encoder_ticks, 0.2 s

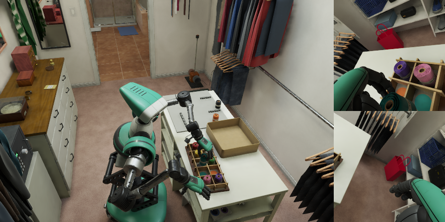R joints -59 77 115 108 96 -95 6, 378 -492 284, 0 0 -100, 100 0 0, 96, tips 15 -12 123, 21 106 124, 4 106 125, -13 107 122, -28 104 102. L joints 119 11 -89 100 74 -74 62, 471 -141 157, 0 1 -100, -86 51 1, 35, tips 15 -21 125, 24 -72 125, 7 -70 125, -10 -41 65, -22 -39 58. Torso joints 167. Base. Camera 254 -1175 1293, -1 80 -60, 100 2 0
1376,2921,3361,3279,3142,965,2118,96,15,-12,123,21,106,124,4,106,125,-13,107,122,-28,104,102,3396,2179,1039,3187,2885,1211,2759,35,15,-21,125,24,-72,125,7,-70,125,-10,-41,65,-22,-39,58,167,0,0,2048

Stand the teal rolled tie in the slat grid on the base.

1376,2921,3361,3279,3143,964,2118,96,15,-12,123,21,106,124,4,106,125,-13,107,122,-28,104,102,3376,2129,1036,3135,2872,1239,2731,33,15,-23,124,24,-71,125,7,-69,125,-10,-41,64,-21,-39,57,167,0,0,2048
